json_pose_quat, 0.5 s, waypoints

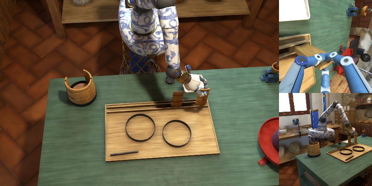R 490 286 159, 1 72 -70, 51 60 62, 3, tips 0 -8 145, 6 2 145, -13 7 146. Base. Camera 1311 -118 1442, -54 4 -84, 8 100 0
{"arm": {"position": [0.490, 0.286, 0.159], "rotation": [0.099, -0.242, -0.889, -0.375], "gripper": 0.003, "thumb": [0.000, -0.008, 0.145], "index": [0.006, 0.002, 0.145], "middle": [-0.013, 0.007, 0.146]}, "base": [0.000, 0.000, 0.000]}

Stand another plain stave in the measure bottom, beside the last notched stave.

{"arm": {"position": [0.477, 0.246, 0.200], "gripper": 0.004, "thumb": [0.000, 0.005, 0.137], "index": [-0.014, -0.008, 0.131], "middle": [0.008, -0.005, 0.133]}}
